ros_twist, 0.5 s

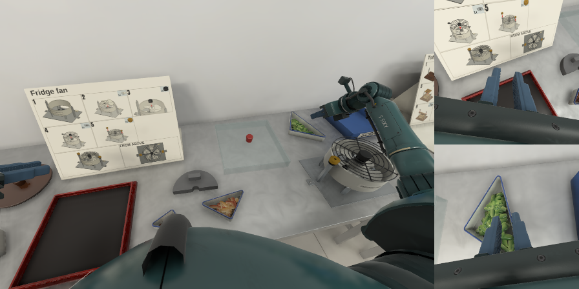R 576 -544 89, 61 11 -78, 17 -99 -1, 18. L 422 338 189, 65 -45 -62, -57 -82 0, 21. Base. Camera 108 -17 508, 68 -15 -72, -22 -98 0

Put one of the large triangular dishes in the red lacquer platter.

right_twist: {linear: {x: -0.005, y: -0.007, z: -0.030}, angular: {x: 0.00, y: 0.00, z: 0.09}}
right_gripper: {position: 0.018}
left_twist: {linear: {x: 0.000, y: 0.000, z: 0.000}, angular: {x: 0.00, y: 0.00, z: 0.00}}
left_gripper: {position: 0.021}
cmd_vel: {linear: {x: 0.000, y: 0.000}, angular: {z: 0.000}}
